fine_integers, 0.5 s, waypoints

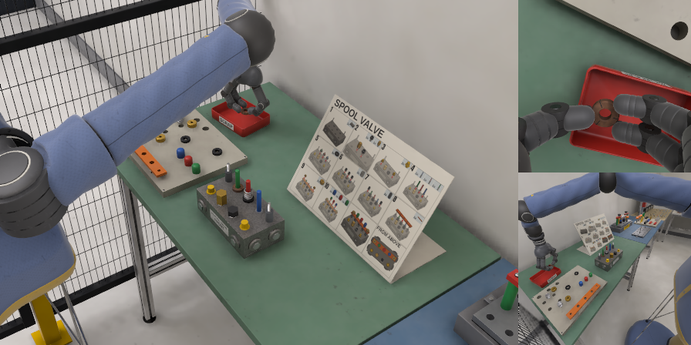R 890 110 48, -1 1 -100, -24 97 1, 17, tips 0 -22 159, 15 18 160, -15 19 160. Base. Camera -191 -1191 1174, 51 59 -63, 75 -66 0
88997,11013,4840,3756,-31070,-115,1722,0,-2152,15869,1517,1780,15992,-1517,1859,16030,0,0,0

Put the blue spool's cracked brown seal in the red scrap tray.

92646,15792,3440,432,-31352,-60,277,0,-1705,15638,1517,1382,15797,-1517,1414,15804,5,-1,3
